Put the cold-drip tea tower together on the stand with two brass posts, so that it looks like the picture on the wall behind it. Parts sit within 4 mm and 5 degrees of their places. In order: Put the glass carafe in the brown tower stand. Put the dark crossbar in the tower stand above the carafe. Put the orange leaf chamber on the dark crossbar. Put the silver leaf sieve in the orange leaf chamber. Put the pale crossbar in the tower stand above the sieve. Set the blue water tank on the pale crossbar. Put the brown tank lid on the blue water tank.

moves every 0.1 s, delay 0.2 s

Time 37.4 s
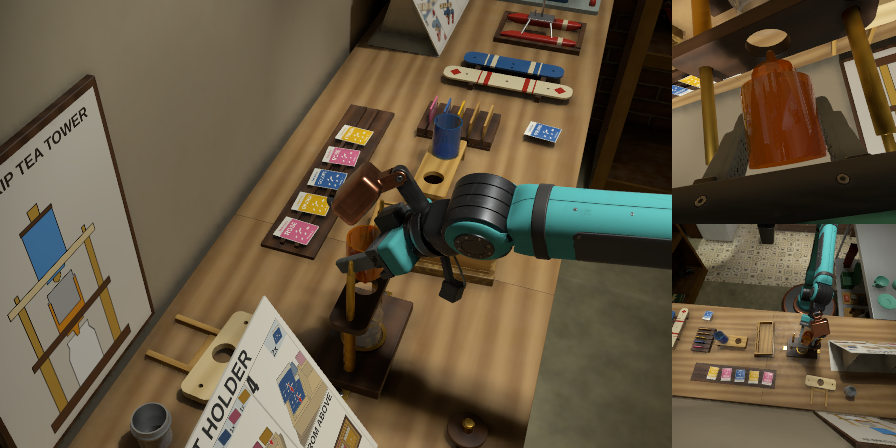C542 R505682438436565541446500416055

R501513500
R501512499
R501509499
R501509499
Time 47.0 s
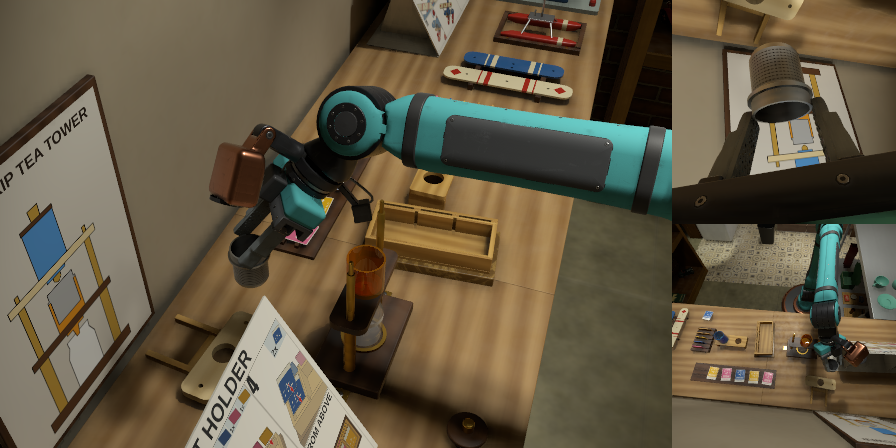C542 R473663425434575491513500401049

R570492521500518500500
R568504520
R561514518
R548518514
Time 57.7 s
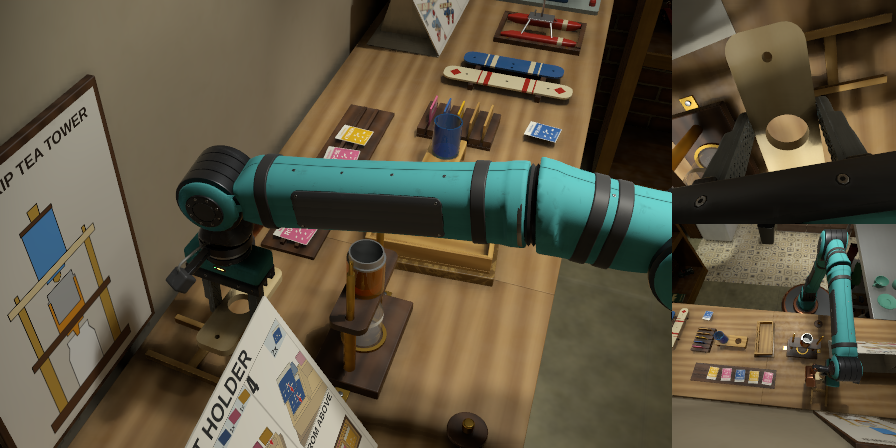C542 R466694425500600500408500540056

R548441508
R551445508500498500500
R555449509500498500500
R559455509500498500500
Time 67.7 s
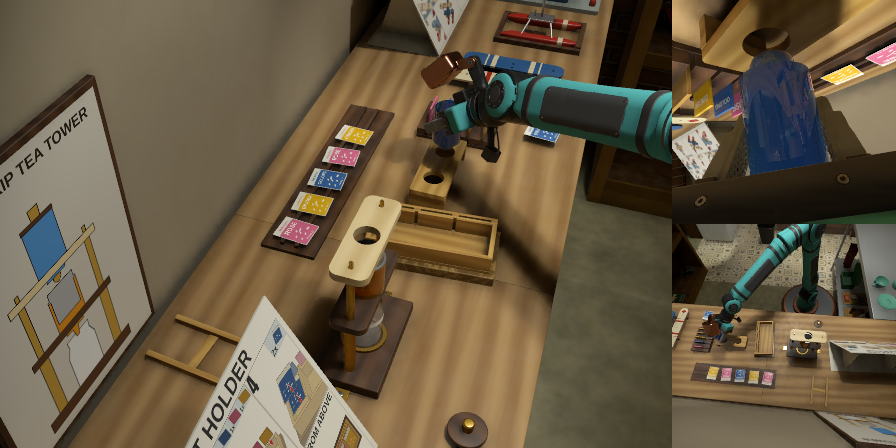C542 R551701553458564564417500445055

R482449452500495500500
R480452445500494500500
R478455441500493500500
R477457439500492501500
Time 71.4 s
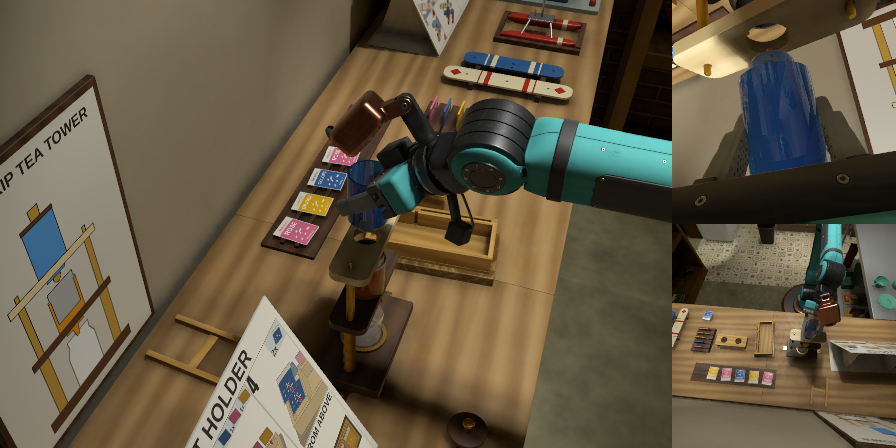C542 R505655438437565543444500417055

R501510500
R501511500
R501510500
R501509499
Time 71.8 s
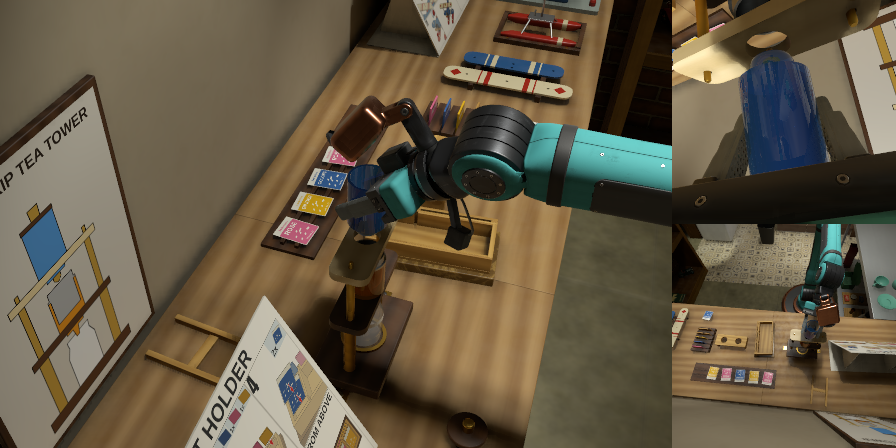C542 R505658439436564543444500417055

R502508499
R501509499
R501509499
R501508499
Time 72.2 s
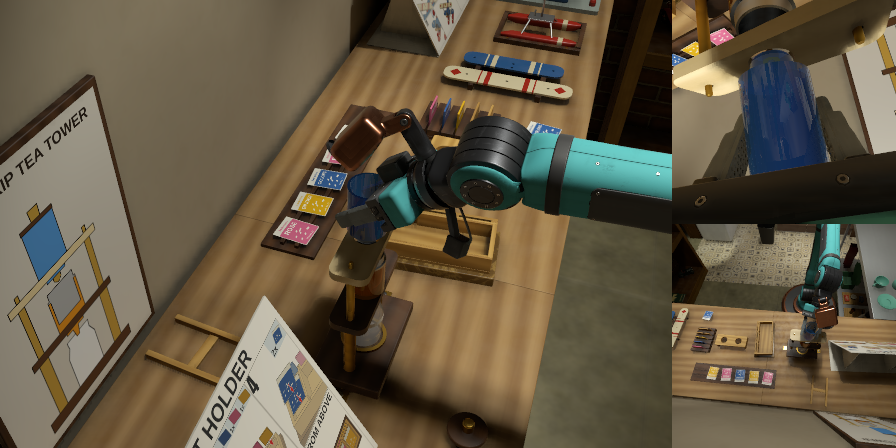C542 R505662439436564543444500417055

R501506499
hold
hold
R501500499
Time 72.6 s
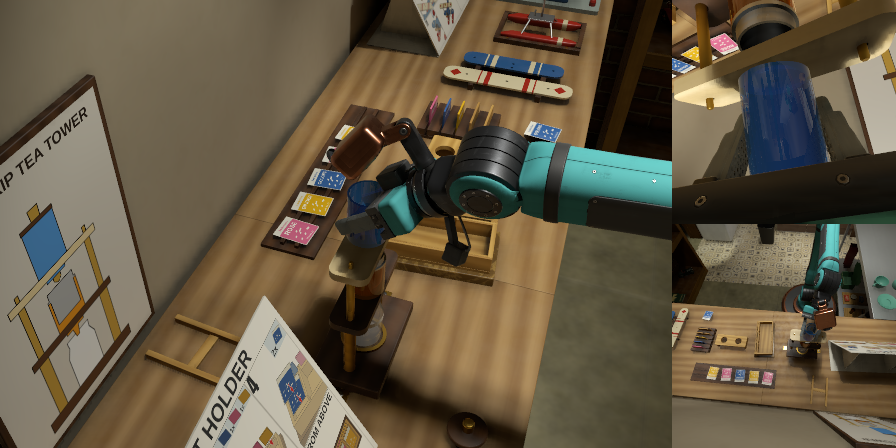C542 R505664439436564543444500417055

hold
hold
R501500500500500500523
hold
hold
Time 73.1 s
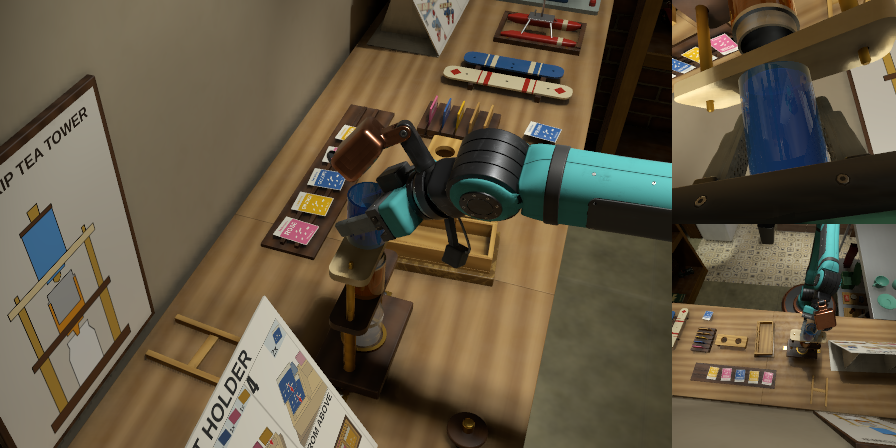C542 R505664438436564543444500417058

R501499499
R504497497
R508494494
R515488490
R524482484
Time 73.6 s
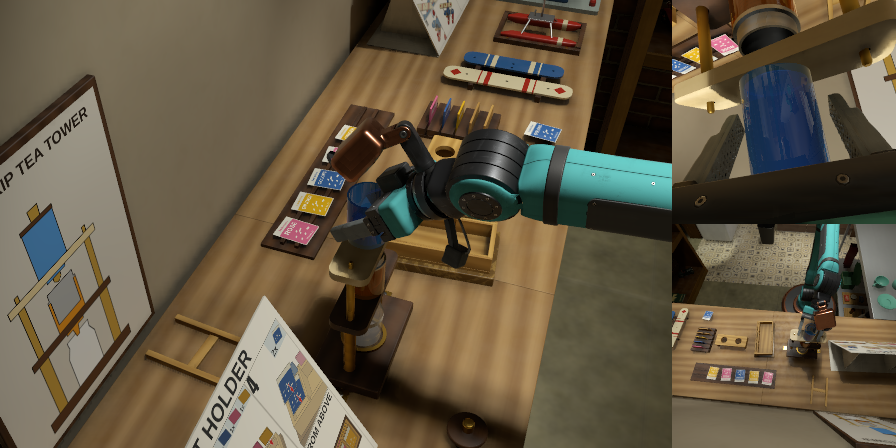C542 R505664438437564543444500417078

R533484476
R542494466500502499500
R545509459499505498500
R545526456498507498500
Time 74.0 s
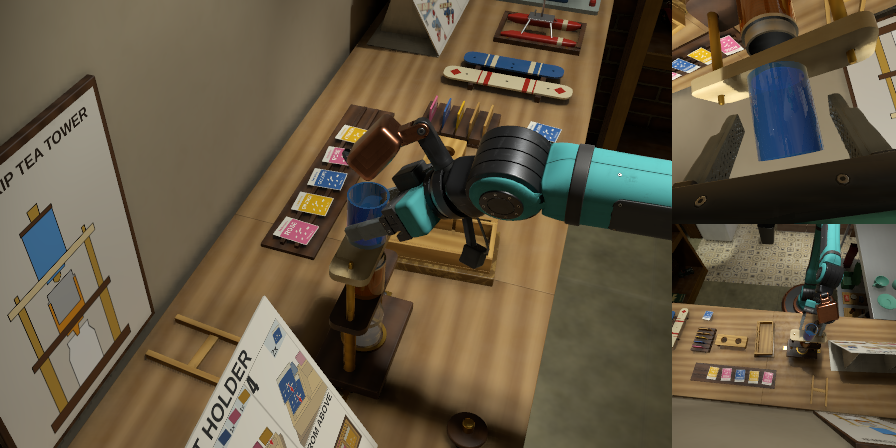C542 R513660433436564543444500417078

R541539457498509497500
R538547458498510497500
R535551458497510497465
R533553459497510497500
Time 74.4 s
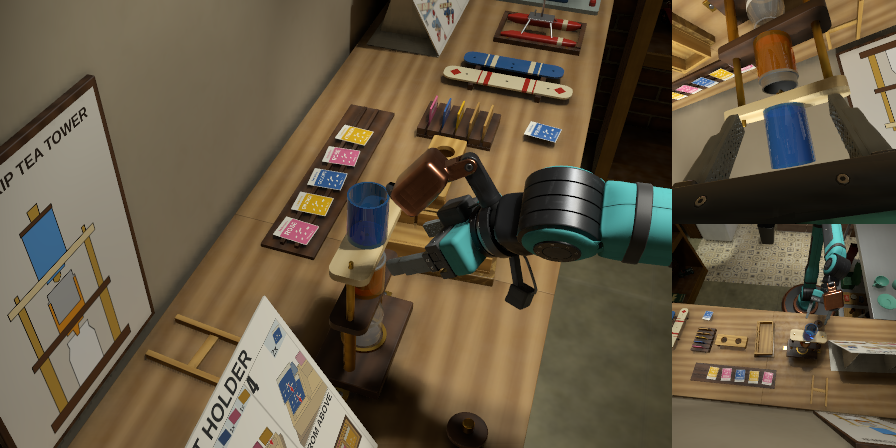C542 R526668420441566547437500422078

R532556460497510496500
R531557460497510496500
R530558461497511496500
R530557461497511497500
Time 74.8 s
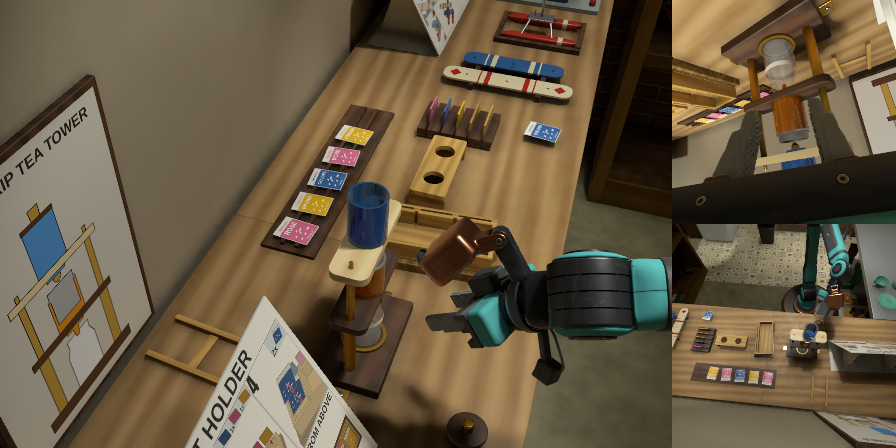C542 R536685407449569551429500429043

R529556462497509497500
R527552463497507498500
R522545469
R517534476
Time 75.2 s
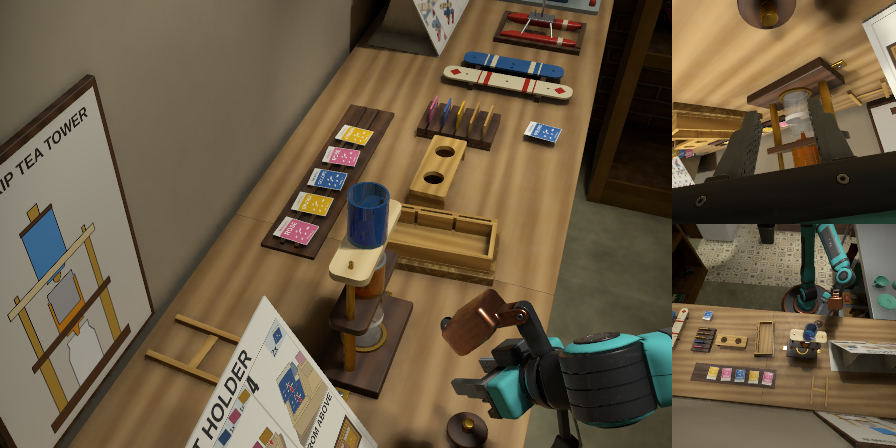C542 R546703395457572555422501438043

R511522484
hold
hold
hold
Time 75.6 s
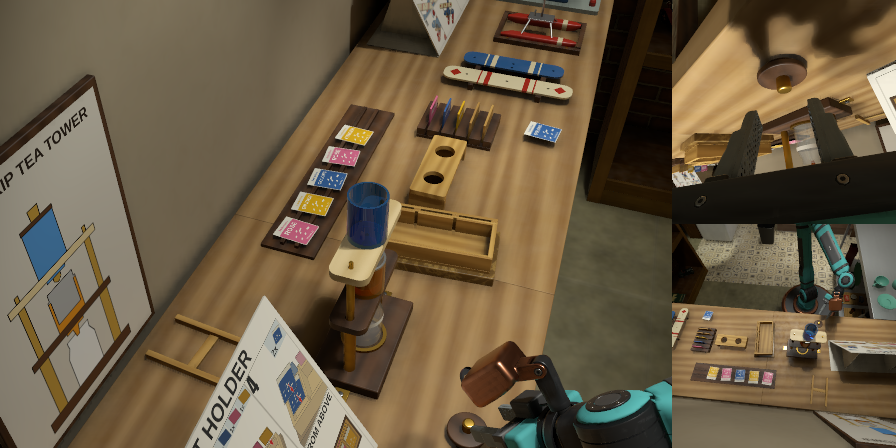C542 R551714388459573555420500440043

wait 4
R499500499
hold
hold
R497502502
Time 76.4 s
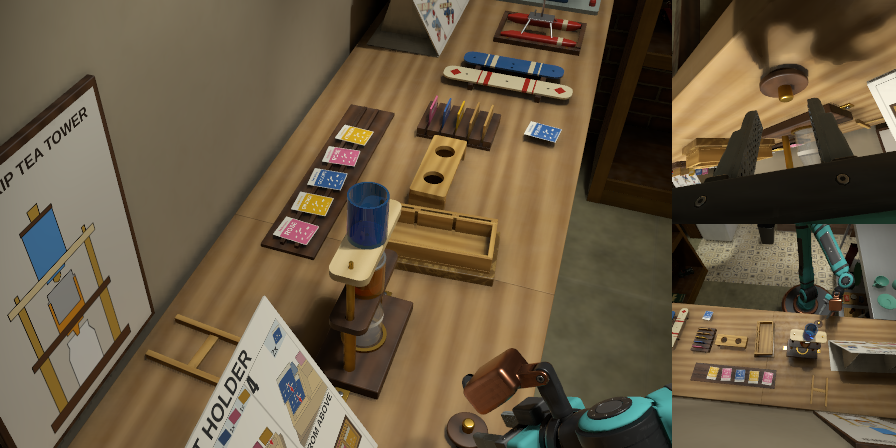C542 R551715387459573555420500440043

R495506505
R490512512
R485517517
R484519519500501500500
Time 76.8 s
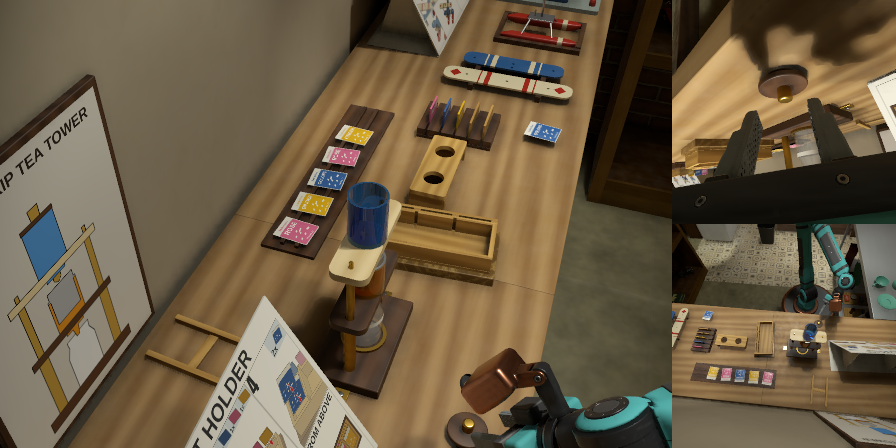C542 R550716388459573554420500440043

R486517517
R489513514
R492510510
hold
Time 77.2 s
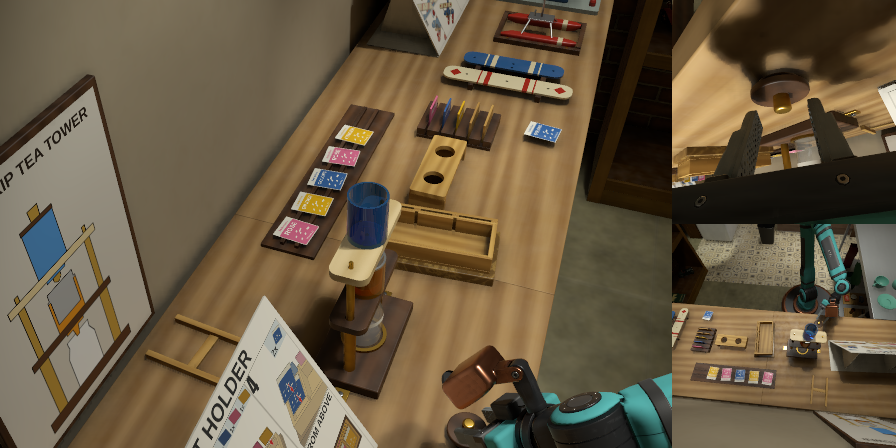C542 R545721394459573555420500440043

hold
hold
R500499500500500500467
hold
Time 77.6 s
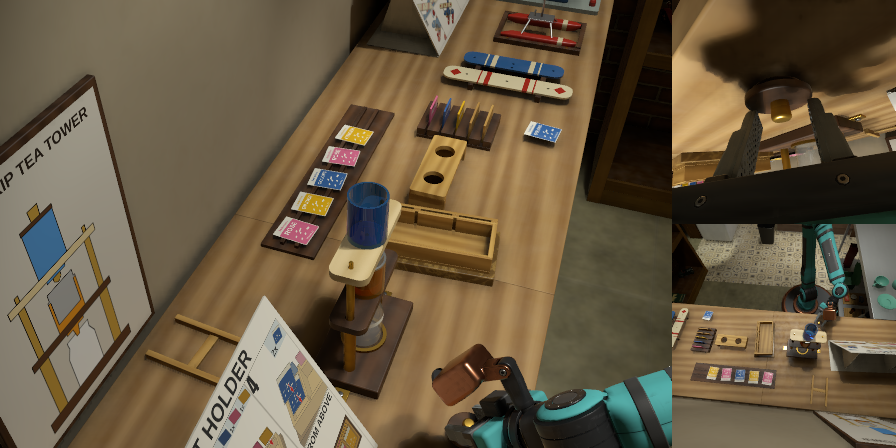C542 R544724396459573555420500440043

hold
hold
hold
hold
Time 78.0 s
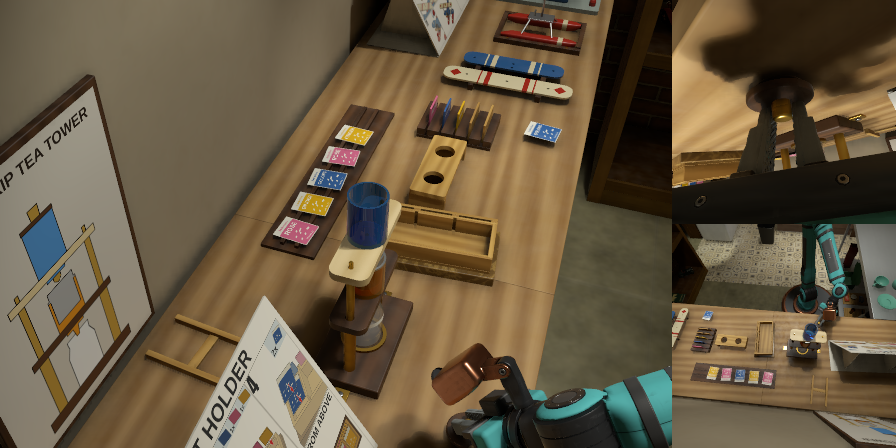C542 R544724396460573555420500440016

R500494499
R500486500
R498471501500499500500
R496457504500498500500
R492444508500496500500
R488436512501495500500
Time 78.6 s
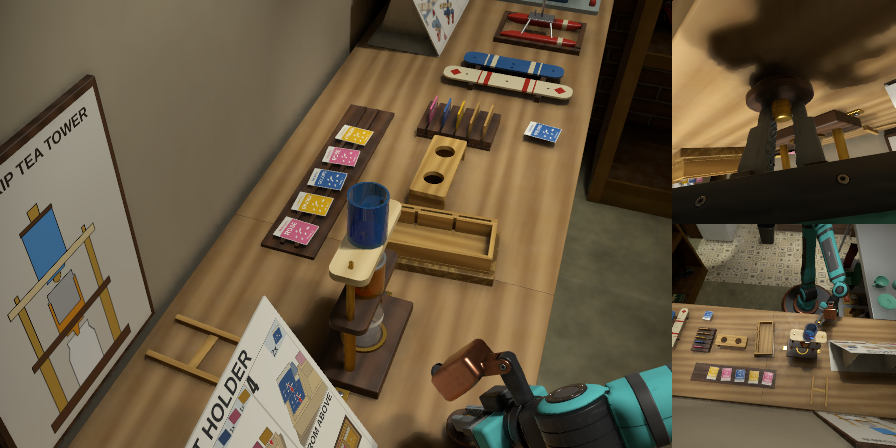C542 R543719397459574554420500440016

R485432515501493500500
R483431518501492500500
R481431520501491501500
R480432521501491501500
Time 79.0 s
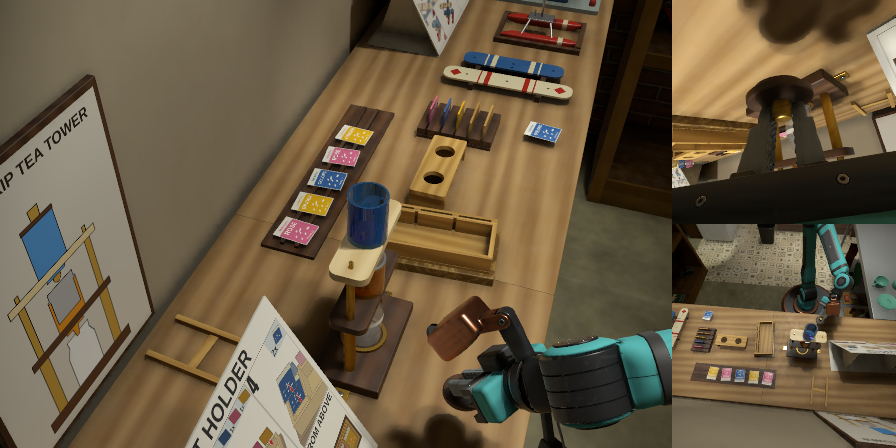C542 R539699400457574552424501435016

R479433522501492501500
R478434523501492500500
R477435525501492500500
R475436527501491500500
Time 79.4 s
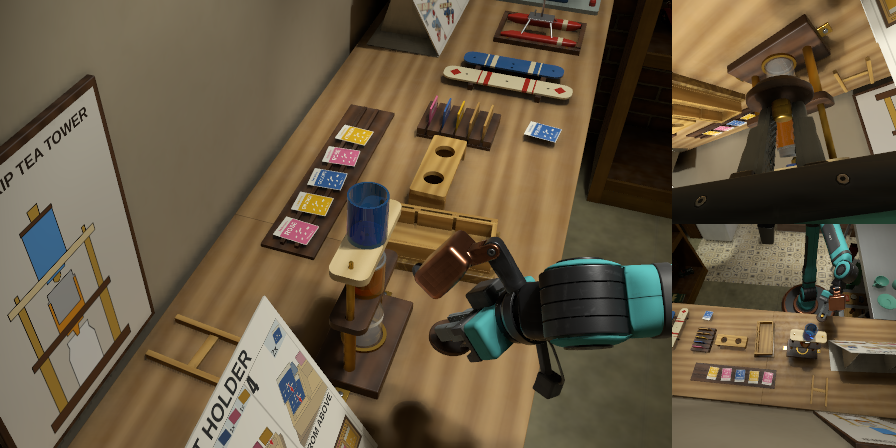C542 R533678407452573548430500428016

R473437529500491501500
R472440531500491501500
R468445535501492501500
R466452539501493501500
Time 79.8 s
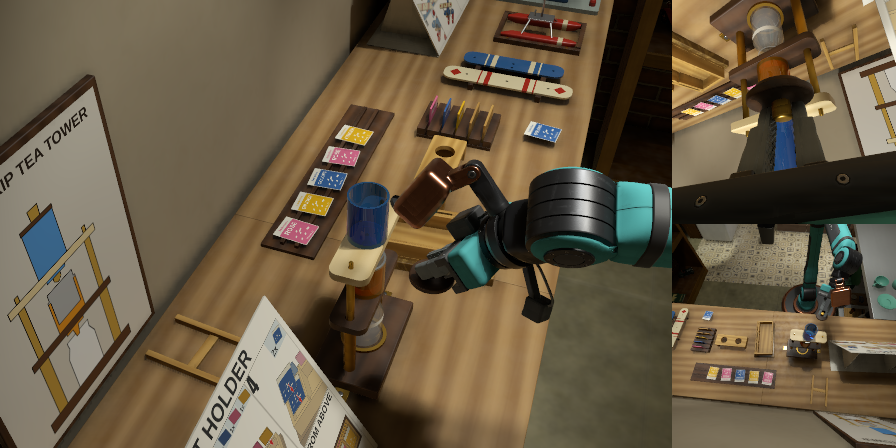C542 R525659416448574543437501422016

R464466542501495500500
R465481542
R471493534
R480500524501499501500
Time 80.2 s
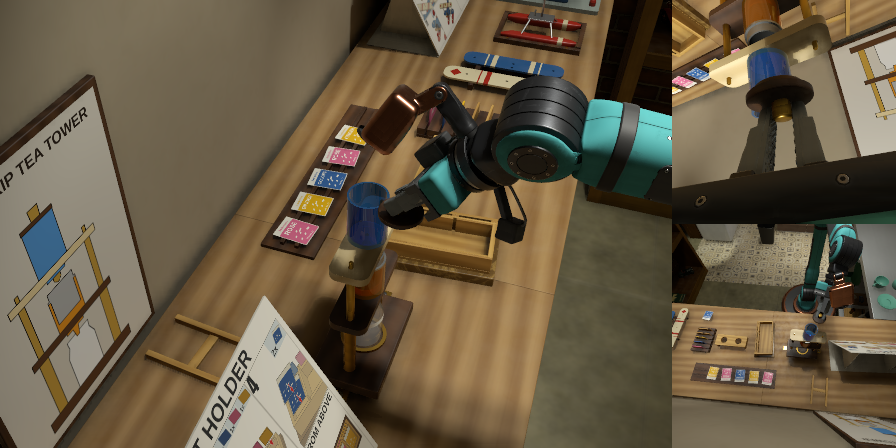C542 R515645428444574539443501418016

R489501513
hold
hold
hold
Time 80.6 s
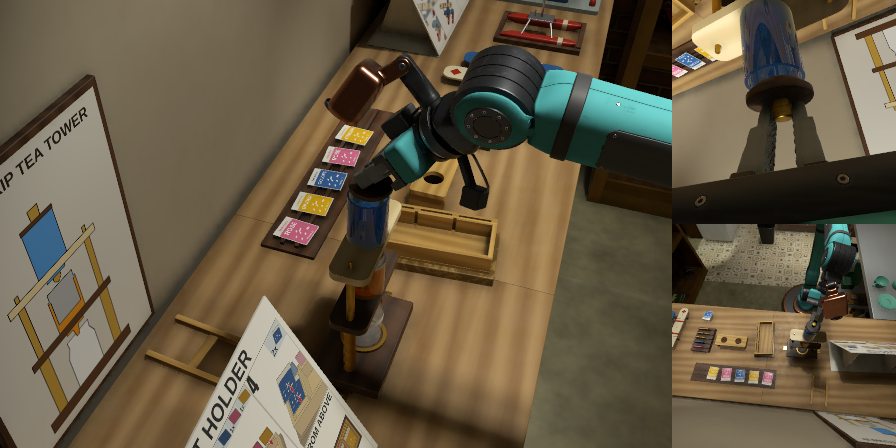C542 R508645436444573539444501417016

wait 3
R502499500
hold
hold
R502498499
hold
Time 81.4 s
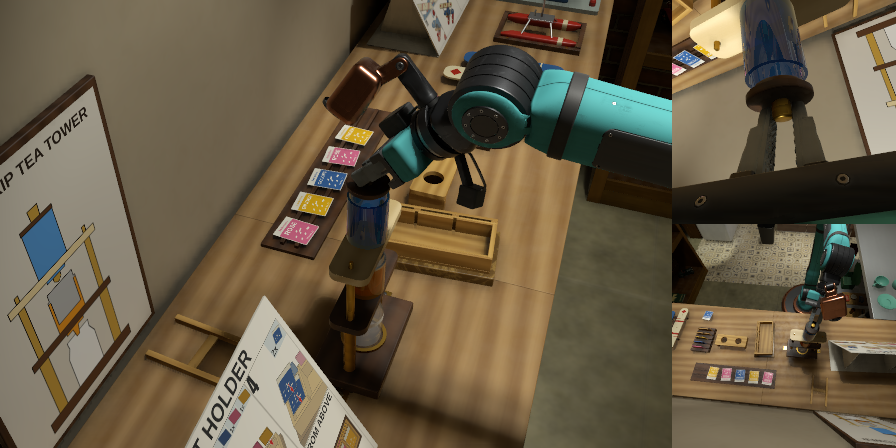C542 R508645437444573539444501417016

hold
R501501499499500500500
R501503499
R501506499
R501506499
R501506499
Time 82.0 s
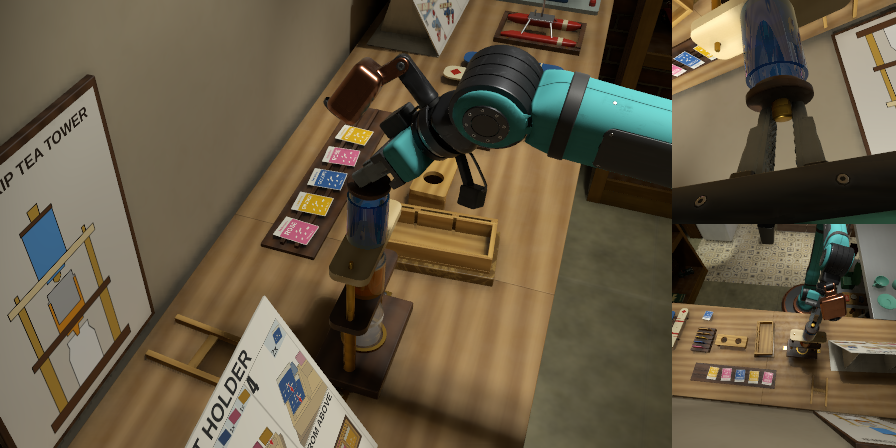C542 R508645437444573538444500417016

R501506499
R501505499
R501504499
hold
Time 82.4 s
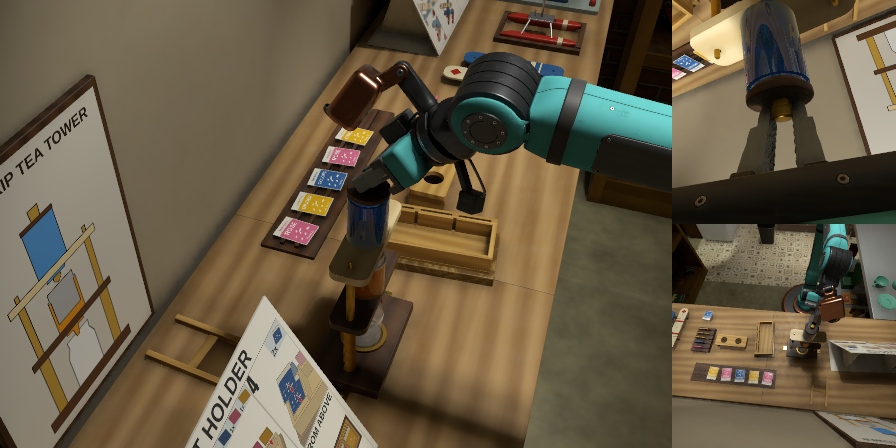C542 R508648437444573538444500417016

R501501500
hold
hold
hold
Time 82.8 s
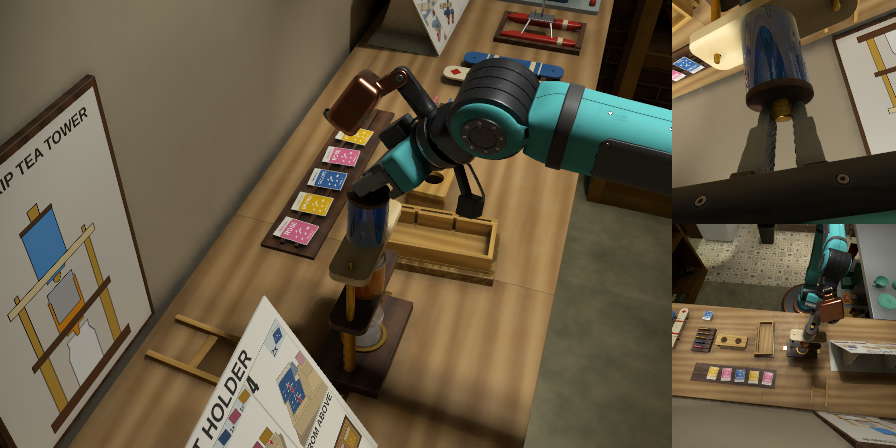C542 R508649437444573538444500417016

R501499499500500499516
hold
hold
hold
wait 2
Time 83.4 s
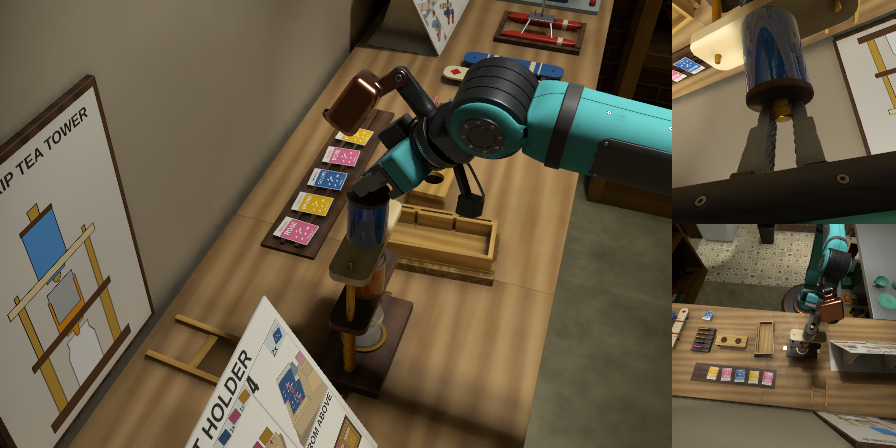C542 R508649437444574538444501417016

hold
hold
R504497498
R508494495
R515489490
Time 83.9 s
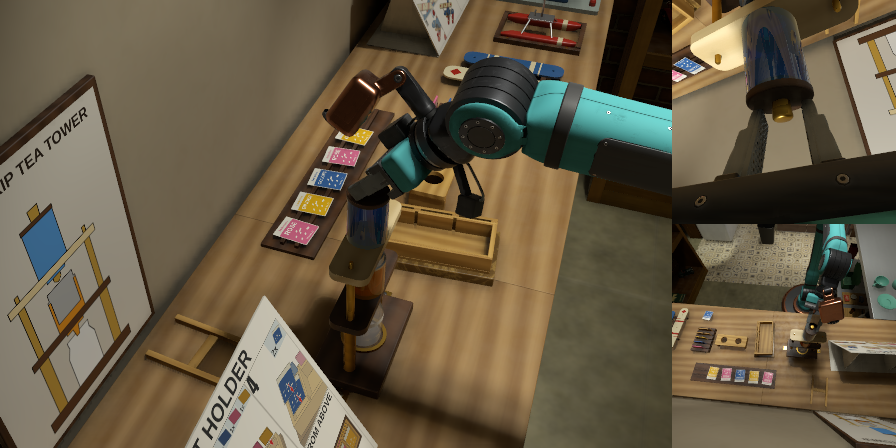C542 R508649437444574538444501417032

R523482485
R533476479500500500540
R542470473500500500540
R546466470500500501540
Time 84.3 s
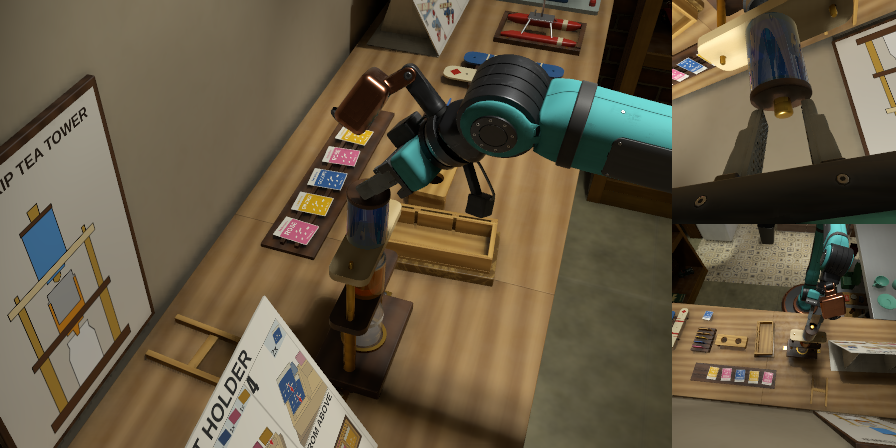C542 R512646434444574538444501417032

R546466470500500500540
R539471475500500500537
R529479481
R519486488
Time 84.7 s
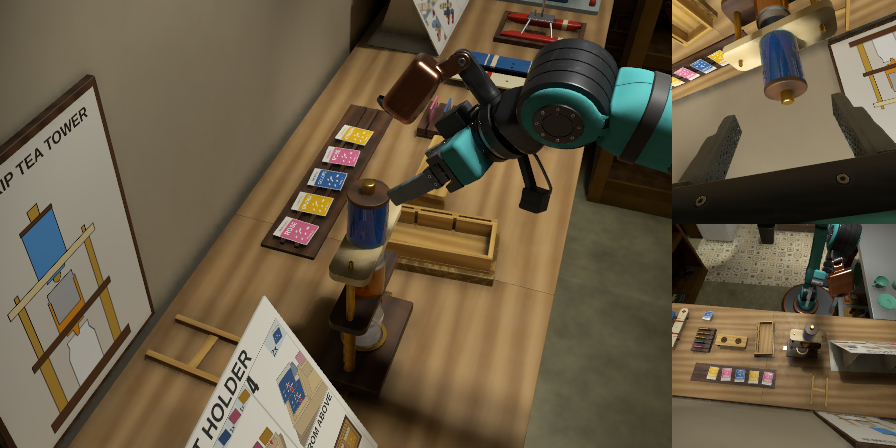C542 R527635424444573538444501417110

R510493493
hold
hold
hold
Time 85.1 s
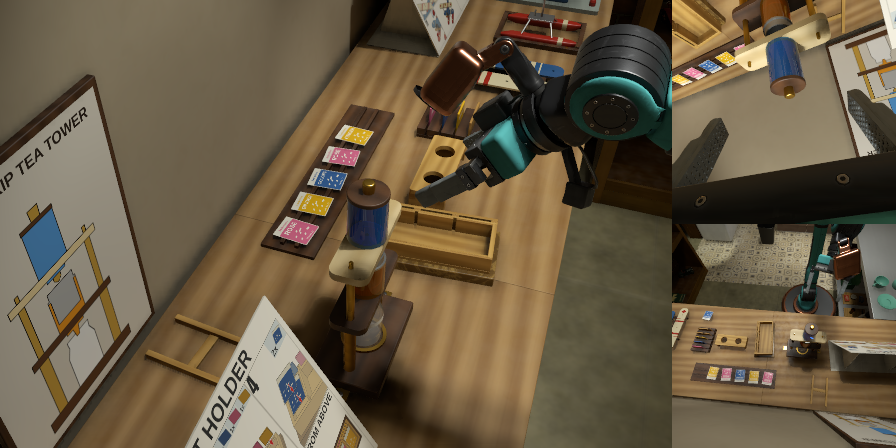C542 R532631421444573538444501417110

hold
hold
hold
hold
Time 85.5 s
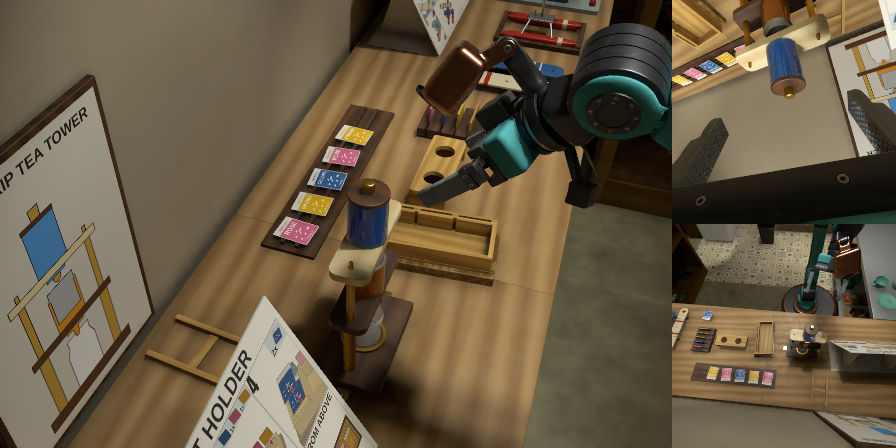C542 R532631421444574538444501417110

hold
hold
hold
hold
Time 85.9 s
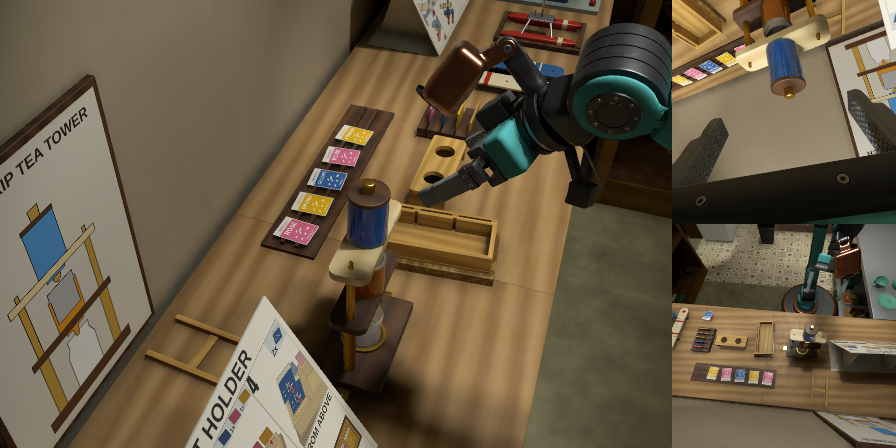C542 R532631421444574538444501417110

done
